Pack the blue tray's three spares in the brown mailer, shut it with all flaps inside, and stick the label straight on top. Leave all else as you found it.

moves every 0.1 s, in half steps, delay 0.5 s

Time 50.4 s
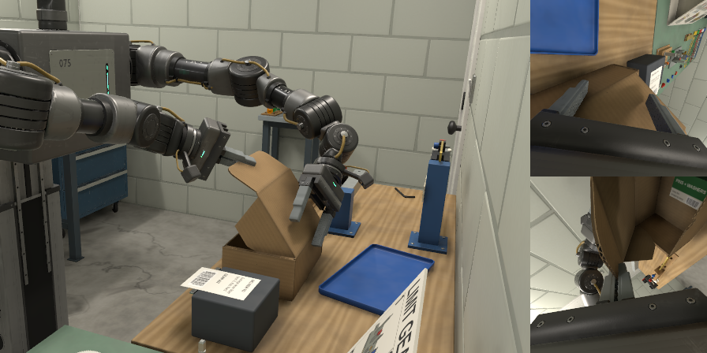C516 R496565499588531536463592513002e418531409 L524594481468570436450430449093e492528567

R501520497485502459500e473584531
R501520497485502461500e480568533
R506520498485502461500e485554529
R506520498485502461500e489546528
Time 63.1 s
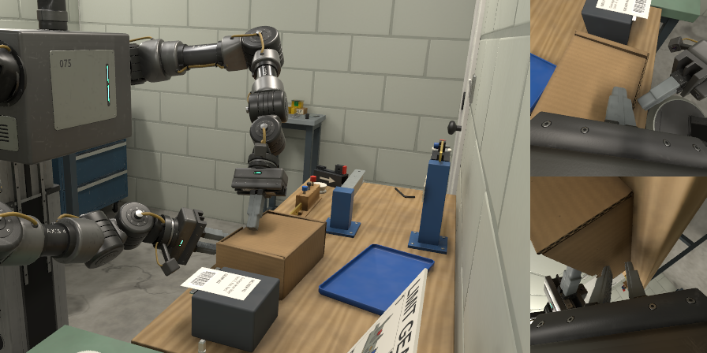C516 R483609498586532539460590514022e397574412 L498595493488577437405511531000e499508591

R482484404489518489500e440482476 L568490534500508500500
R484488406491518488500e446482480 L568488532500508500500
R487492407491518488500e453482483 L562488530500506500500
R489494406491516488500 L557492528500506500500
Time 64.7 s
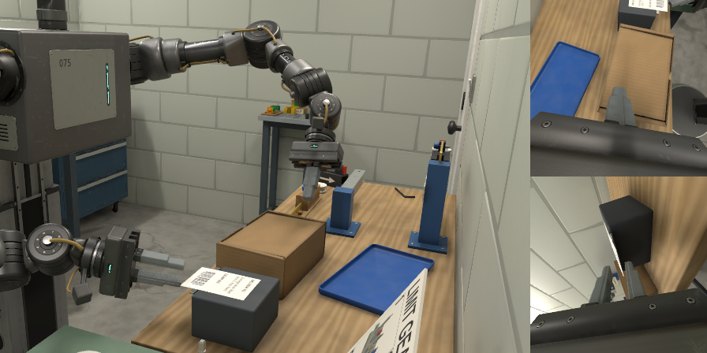C516 R470600445599517503483598506022e365564398 L527585508482577438409511540000e499506598

R530506500
R516502498
hold
hold
R500500500500500500478
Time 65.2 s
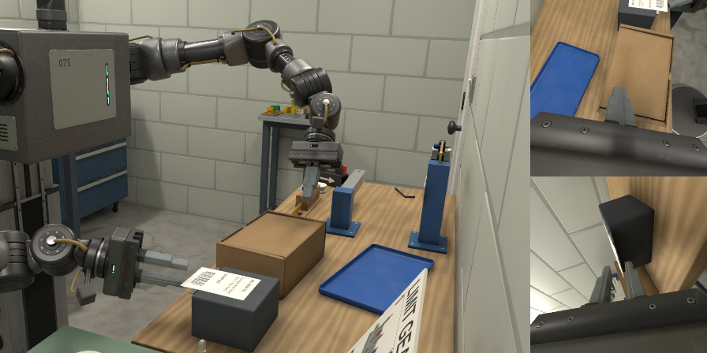C516 R473600445599517503483598506022e368565399 L527584507482577438409511540000e499506598

hold
hold
R501500502
hold
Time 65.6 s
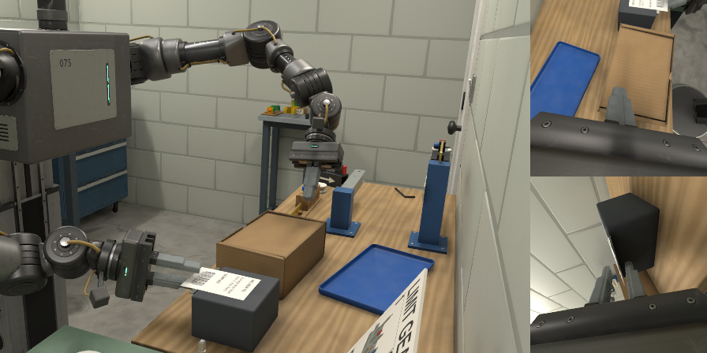C516 R476601445599517503483598506022e370565399 L527585507482577438409511540000e499506598

hold
hold
hold
hold
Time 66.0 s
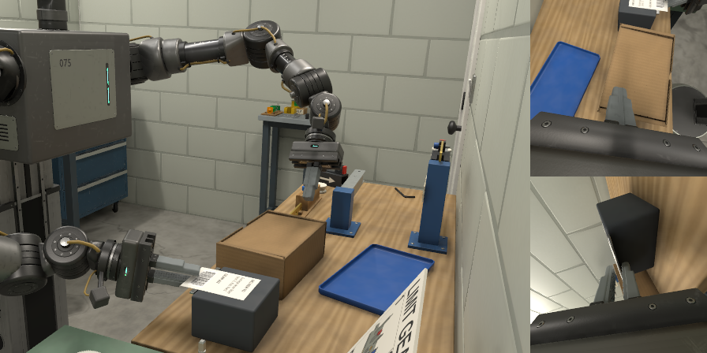C516 R476600445599517503483598506002e370565399 L527585507482577438409511540000e499506598

R499478503
R497448503e499468485
R497418503e497454480
R496414508e497456482 L501498502
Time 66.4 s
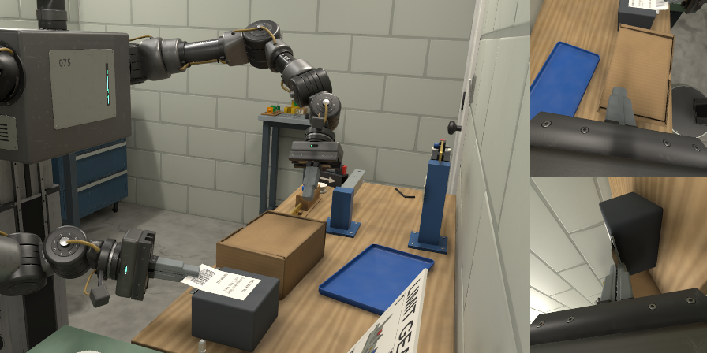C516 R476600445599515503485599506000e370565400 L527584507482577438409511540000e499506598

R508422527500502500500e519480495
R523438551
R542466578500504500500
R551486596500504500500 L503502501
R555500608500506500500e610608589
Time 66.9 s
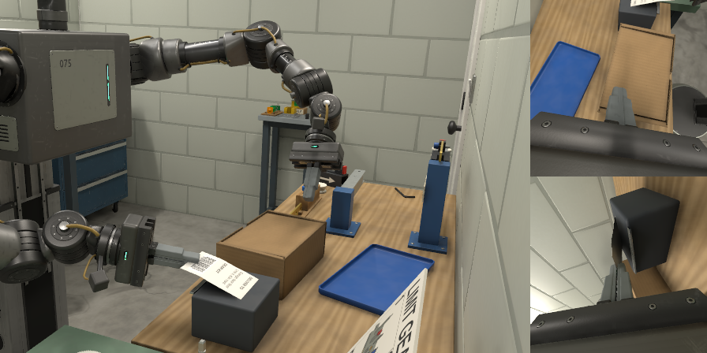C516 R476589446599517503483598506000e369558396 L527585507482577438409511540000e499507598

R554502606500506500500e607610610
R552504606500506500500e601606627
R552504606500506500500e590596639
R553502608499506498500e572590654
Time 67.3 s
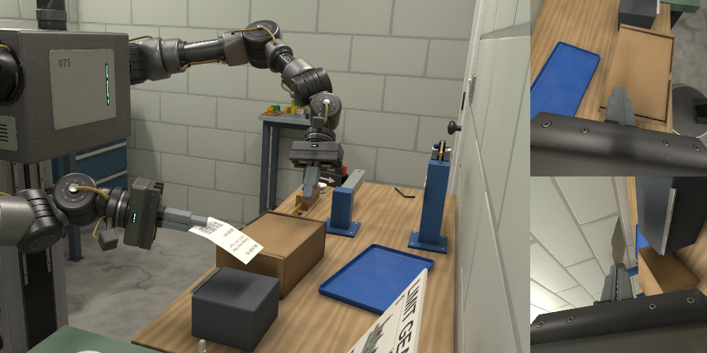C516 R481579456599517501483598506000e383566402 L527585507482577438409511540000e499507598

R551502603499506498500e553580655 L501500502
R542502585e531564636
R531500561500504500500e515544603
R516500532e505524558
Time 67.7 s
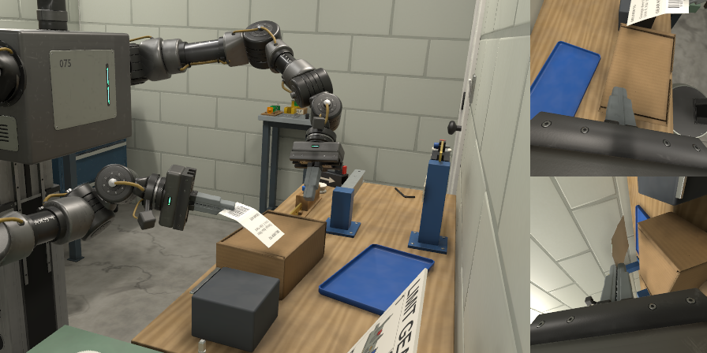C516 R492579477599517497483598507000e402586425 L527585508482577438409511540000e499507598

L499500498
hold
hold
hold
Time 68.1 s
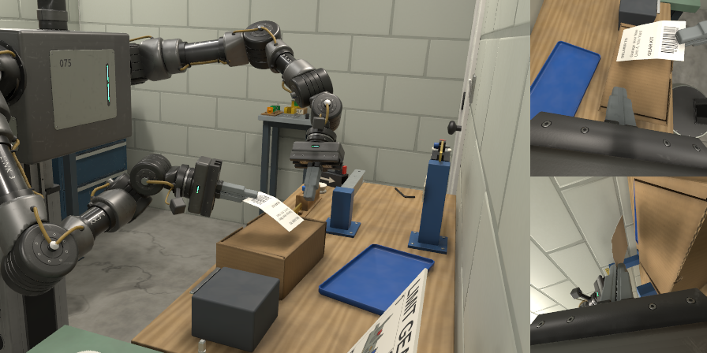C516 R501580496598517494484598508000e410599452 L527585508482577438409511540000e499507598

R498524501 L487504477
R496548501500502500500 L475510450
R494562500 L461518423
R492554501 L458524415500502500500
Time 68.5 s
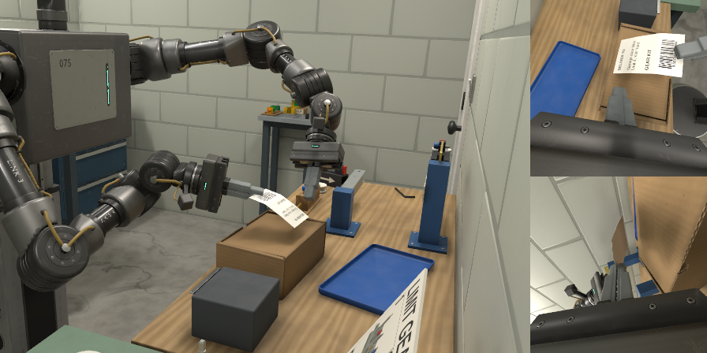C516 R502580498598517493484598508000e410600455 L527585508482577438409511540000e499507598

R489546504 L463538430
R489538506 L477546455
R493524505 L487544477
L494532489
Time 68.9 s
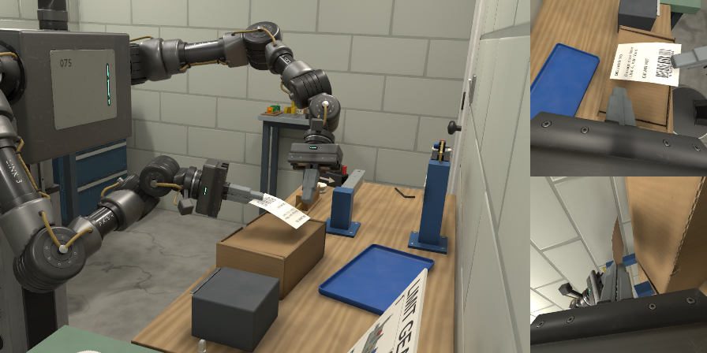C516 R502586499598517493484598508000e407602454 L524586502482577438409511540000e499508592

L499522496
L499518498
hold
hold
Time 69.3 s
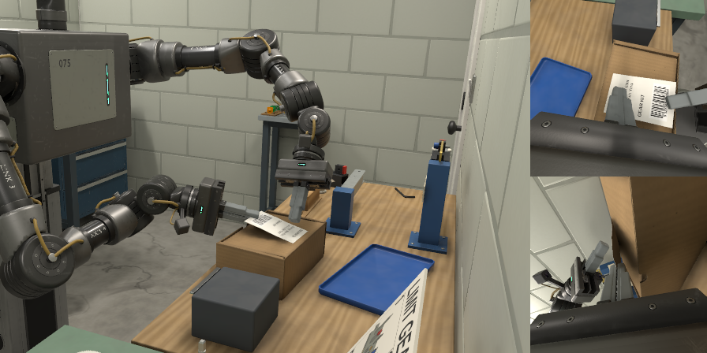C516 R500595499598517493484598508000e403604454 L518594489481577439410510541000e498515583

hold
R500500500500500500510
R500498500500500500509
hold
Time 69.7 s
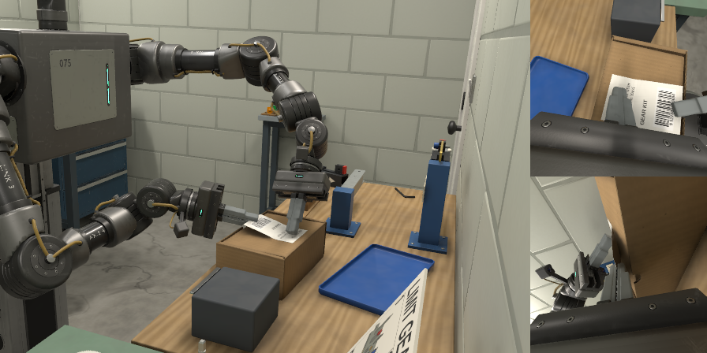C516 R500595500598517493484598508000e402604453 L518597489481576438410511541000e498517582

R500498500
hold
R496500501
R480498510
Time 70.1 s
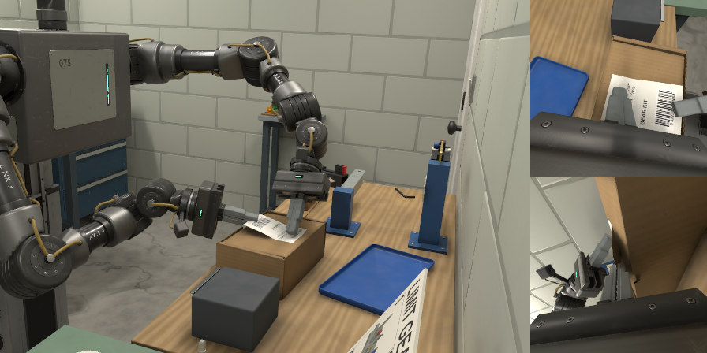C516 R500595500598517493484598508004e402604454 L518597489481576438410511541000e498517582

R461496515500500500507
R445488501e445534529
R440478475500500500519e434532512 L498506501
R442466441e429520482 L489496504
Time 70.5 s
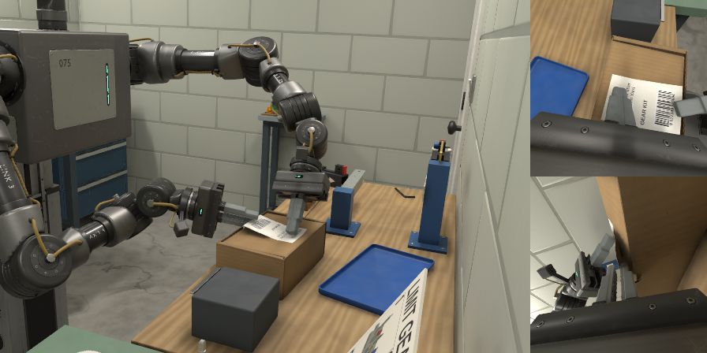C516 R500595500598516493484598508008e402604454 L518597489481576438410511541000e498517582

R448458417500500500515e438504453 L476488511
R452454405e446488428 L462488518
R451456409499500498505e458474415 L456498525
R459462425e468470420 L466510519
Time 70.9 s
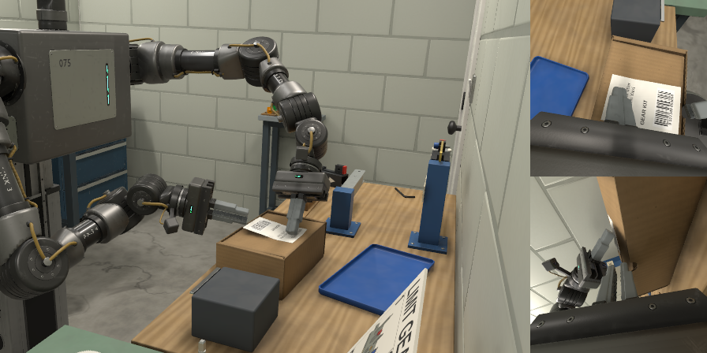C516 R492593501598517493484598508016e393609458 L518597489481576438410511541000e498517582

R473472444e477472438 L484518508
R486486469e487482466 L496516501
Re495492487
hold
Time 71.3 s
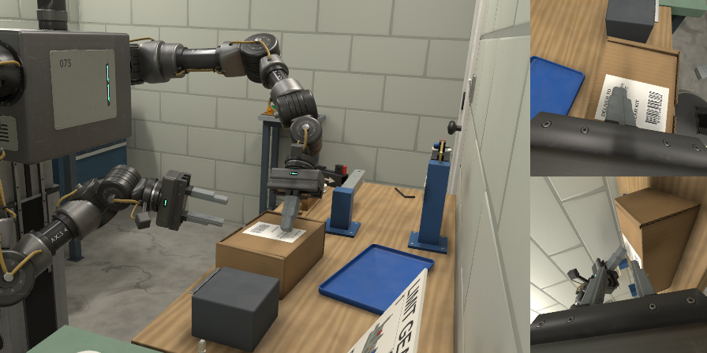C516 R481585485598517493484598508044e383608445 L513596491481577438410511541000e499514587

R503500501 L499506503
L488496507
R502500499 L475488514
L461488521
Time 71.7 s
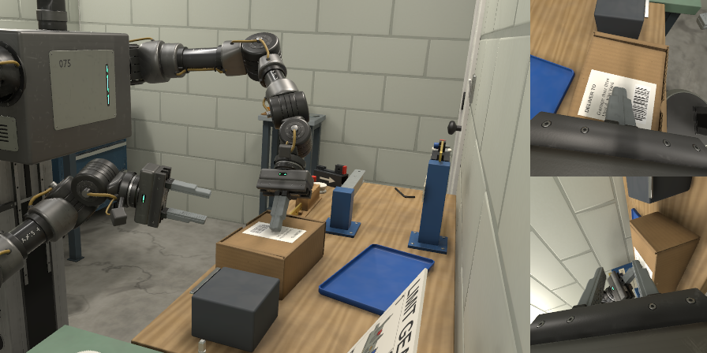C516 R476580475598516493484598508044e379604436 L509597493481576438410511541000e499514589

L455496523
L466510517
L484518508
L498518501
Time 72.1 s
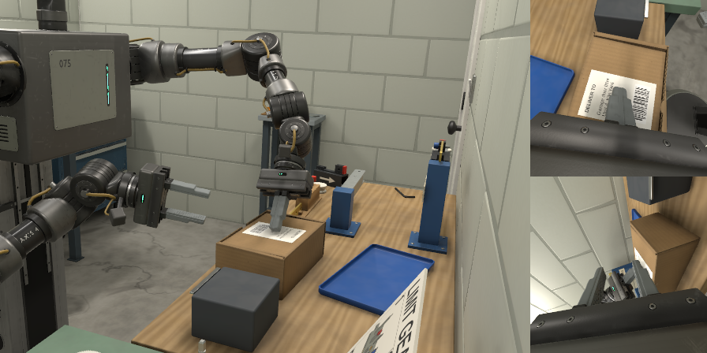C516 R476580475598516493484598508044e380604436 L508597493481576438410511541000e499513590

hold
hold
hold
hold
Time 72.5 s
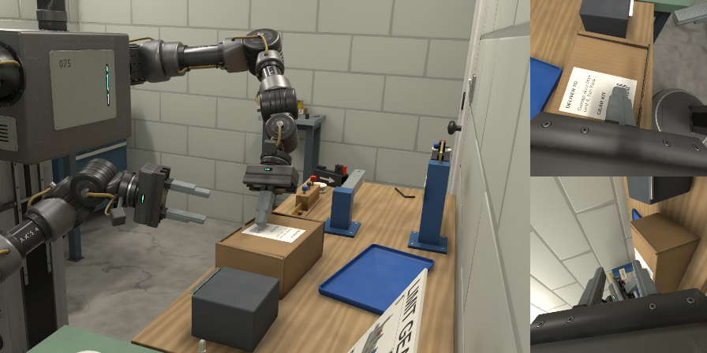C516 R476580475598516493484598508044e380604436 L501597497481576438409511541000e500513594

hold
hold
hold
R504502499
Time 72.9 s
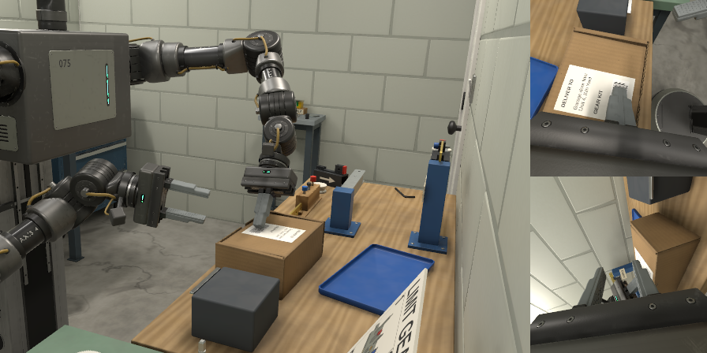C516 R476580475598516493484598508044e380604436 L501598497481576438410511541000e500513594

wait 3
R499500498 L503474503
L507442512503498501513
L524426540501492504500
L536440574502486506524e497454572
L551452596501482508500
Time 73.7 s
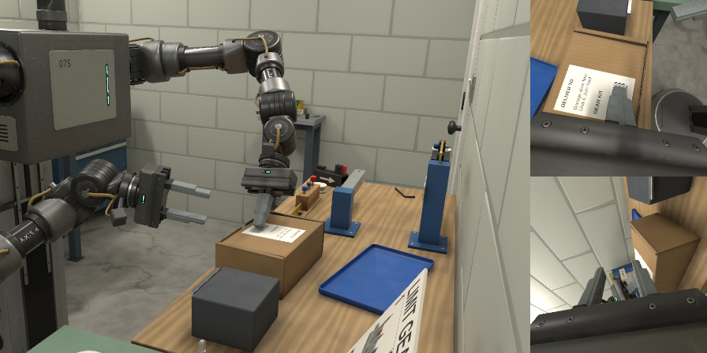C516 R476580475598516493484598508044e380604436 L501598497481576438410511541000e500513594

L555460601501482508512
L555466601503482509500
L553464596503484509506
L543468580503486507500
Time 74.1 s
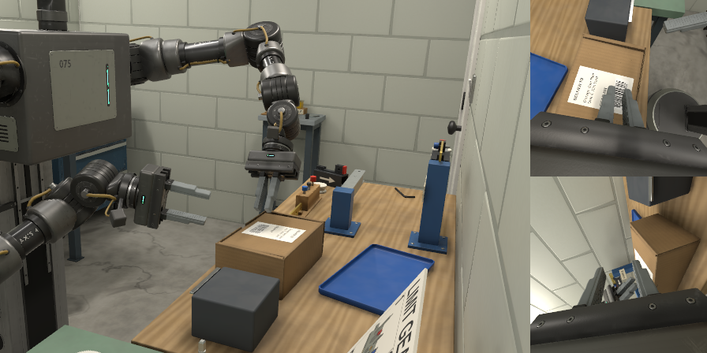C516 R476580475598516493484598508044e380604436 L505587504483577438407509537025e499505602

L531476561502490506500e491502550
L516490532501494504500
hold
hold
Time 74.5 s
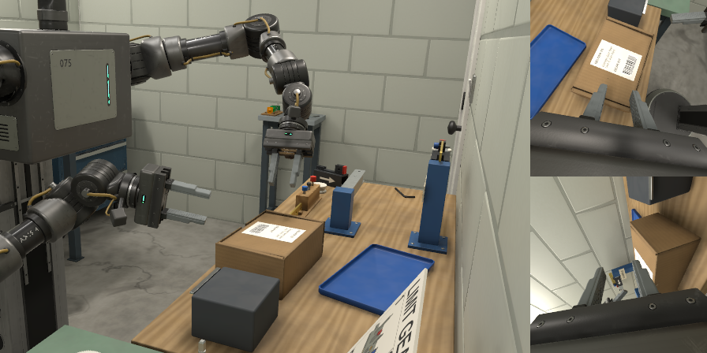C516 R476580475598516493484598508044e379603435 L515579524486577437403502525044e497500620

L499500498
hold
hold
hold
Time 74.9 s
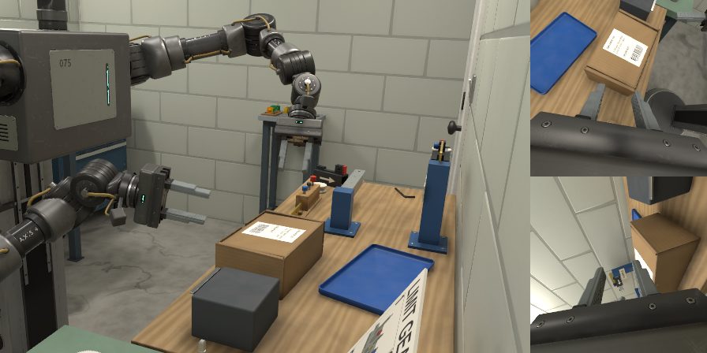C516 R476580475598516493484598508044e380603436 L520576532487576437402500520044e496500628

hold
hold
R500500500
hold
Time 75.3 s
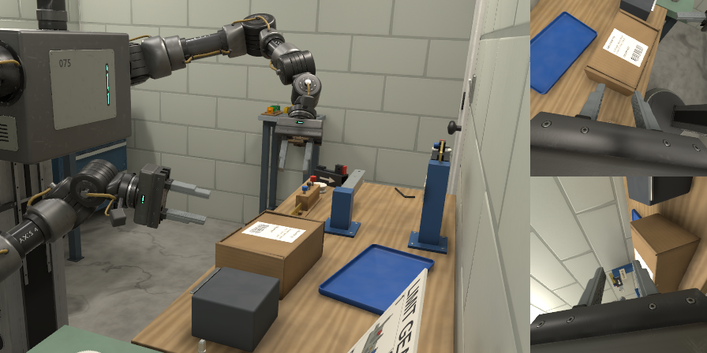C516 R476580475598516493484598508044e379603436 L520576532487577437402500520044e496500628

hold
hold
hold
hold
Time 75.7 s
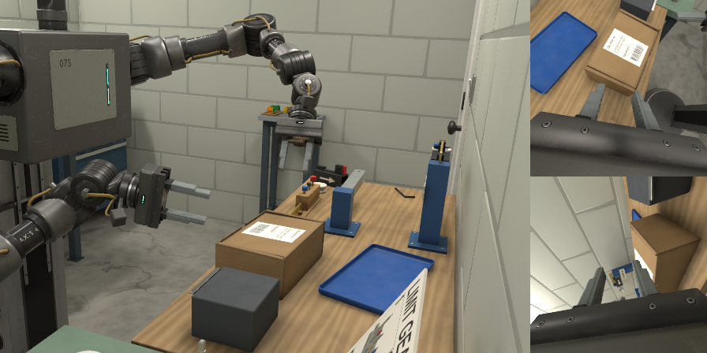C516 R476580475598516493484598508044e380603436 L520576532487577437402500520044e496500628

hold
hold
hold
hold
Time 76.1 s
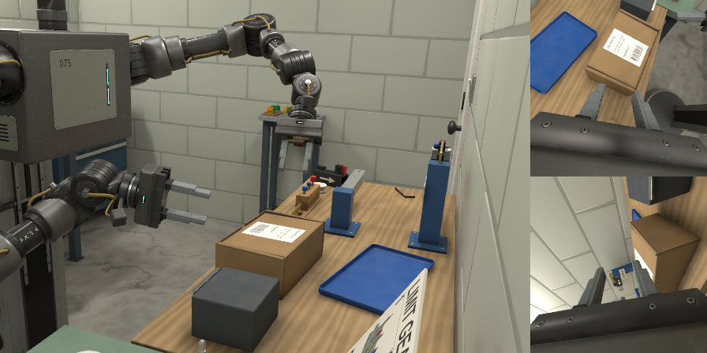C516 R476580475598516493484598508044e380603436 L520576532487577437402500520044e496500628

done
